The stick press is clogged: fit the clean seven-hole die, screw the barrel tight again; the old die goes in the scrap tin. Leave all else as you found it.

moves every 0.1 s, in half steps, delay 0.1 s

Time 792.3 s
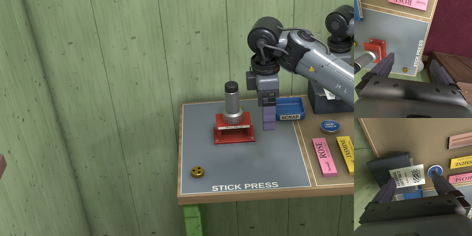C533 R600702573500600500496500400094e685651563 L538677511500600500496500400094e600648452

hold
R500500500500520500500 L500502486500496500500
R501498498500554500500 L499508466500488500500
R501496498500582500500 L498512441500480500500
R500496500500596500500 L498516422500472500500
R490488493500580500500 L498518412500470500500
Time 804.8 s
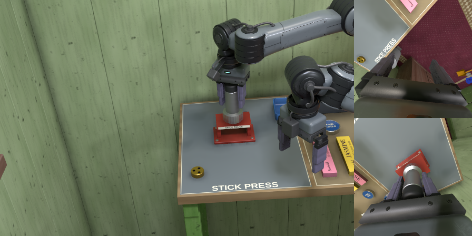C533 R522696557500600500415500552047e602636559 L553687480500600500554500416094e628657442

R500500500500608500500e500500500
R498500499500608500500e500500500
R500500500500602500500e498500499
R500500500500562500500
R500500500500522500500
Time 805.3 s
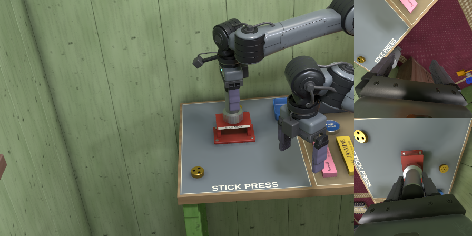C533 R522696558500600500500500600047e602635559 L553687481500600500554500416094e628657442

hold
R500500500500498500480
hold
hold
hold
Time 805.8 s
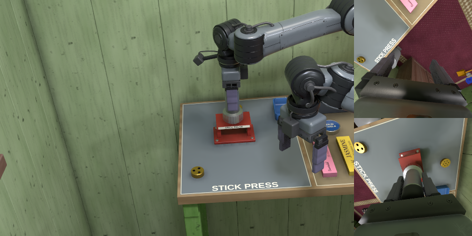C533 R522696558500600500509500600047e601635558 L553687481500600500554500416094e628657442

hold
hold
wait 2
R500500500500454500500
R500500500500408500500
R500500500500392500500
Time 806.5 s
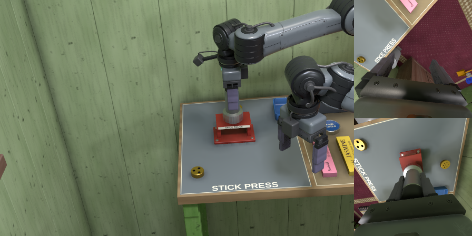C533 R522696558500600500495500600040e602636559 L553687481500600500554500416094e628657442

R500500500500390500500
R500500500500390500500
R500500500500392500500
R500500500500392500500
R500500500500392500500
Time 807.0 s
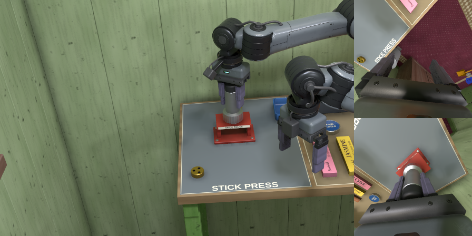C533 R522696558500600500411500546040e608642564 L553687481500600500554500416094e628657442

R500500500500392500500
R500498500500392500500
R500498500500392500500
R500500500500392500500
R500500500500392500500
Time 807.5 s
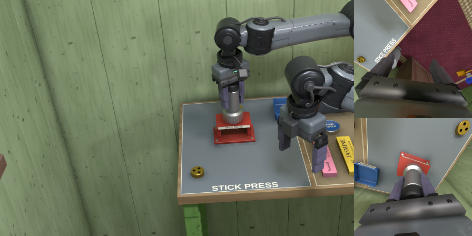C533 R522696558500600500416500446040e611645566 L553687480500600500554500416094e628657442

R500500500500392500500
R500500500500392500500
R500498500500392500500
R500500500500392500500
R500500500500392500500
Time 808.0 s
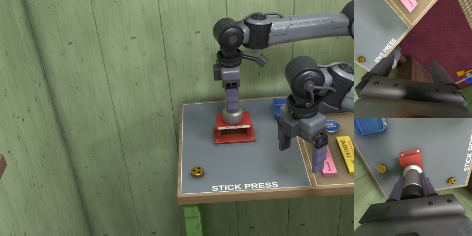C533 R522696558500600500504500400040e611645567 L553687480500600500554500416094e628657442

R500500500500392500500
R500500500500392500500e482486505
R500500500500390500500
R500500500500390500500
R500500500500392500500
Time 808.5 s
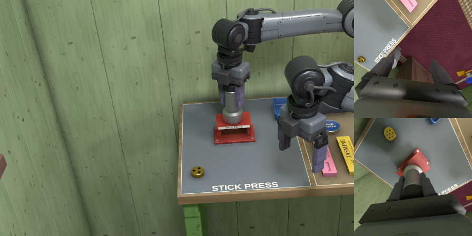C533 R522696557500600500589500454040e608642568 L553687481500600500554500416094e628657442

R500500500500392500500
R500500500500392500500
R500500500500392500500
R502500501500392500500e482482512
R500500500500392500500e493492507
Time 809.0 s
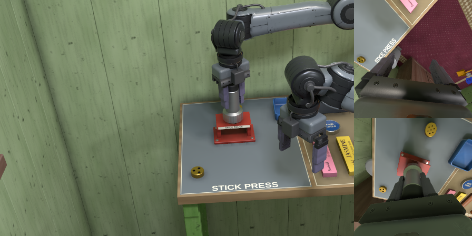C533 R522696557500600500585500553040e601636571 L553687481500600500554500416094e628657442

R500500500500392500500e499498502
R500500500500392500500e501502498
R500500500500392500500e500502500
R500500500500398500510e499498502
R500500500500436500507
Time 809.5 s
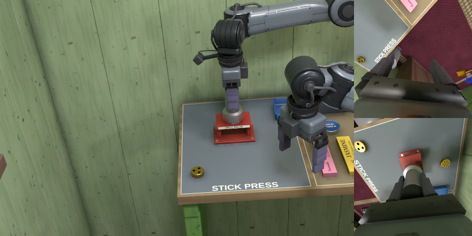C533 R522696558500600500497500600040e600635572 L553687481500600500554500416094e628657442

R500500500500478500500
hold
hold
hold
hold
hold
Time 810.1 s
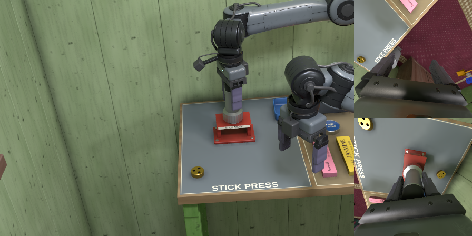C533 R522696558500600500469500595047e600635572 L553687480500600500554500416094e628657442

R500500500500546500500
R500500500500594500500
R501500498500608500500
R500500500500608500500
R499500502500608500500
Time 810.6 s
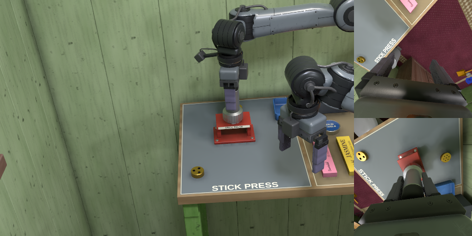C533 R522696558500600500534500594047e603638570 L553687480500600500554500416094e628657442

R500500500500608500500
R501500498502608501500
R500500500502608501500
R500500500500608500500
R499500502500608500500
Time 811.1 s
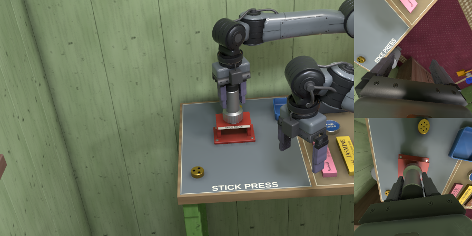C533 R522696558500600500599500517047e609643567 L553687480500600500554500416094e628657442

R500500500500608500500
R500500500500608500500
R500500500500608500500
R500500500502608501500
R500500500502608501500
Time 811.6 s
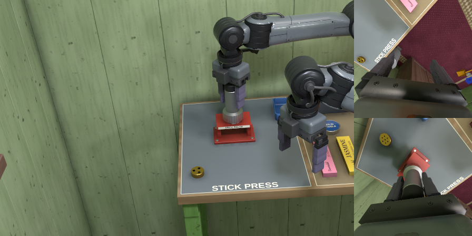C533 R522696558500600500564500423047e612645566 L553687481500600500554500416094e628657442

R500500500500608500500
R500500500500606500500
R500500500500608500500
R500500500500608500500
R498500499500608500500e482486491
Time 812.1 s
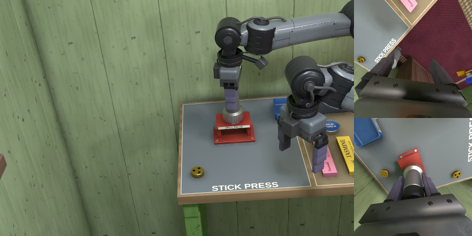C533 R522696558500600500466500406047e611645566 L553687480500600500554500416094e628657442

R498500499500608500500
R500500500500608500500
R502500501500608500500
R500500500500608500500
R498498499500608500500
